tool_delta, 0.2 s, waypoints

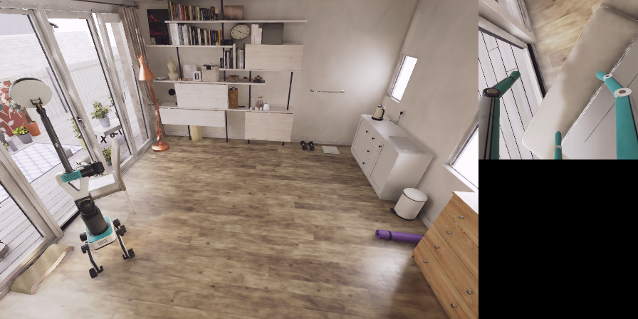R -1907 1670 2232, -13 97 20, 56 24 -80, 175, tips 0 -96 200, 83 48 200, -83 48 200. Base. Camera 2214, 0 54 84, 100 0 0

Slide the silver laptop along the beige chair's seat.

R500511517501500500500t500500500i500500500m500500500 B500500500
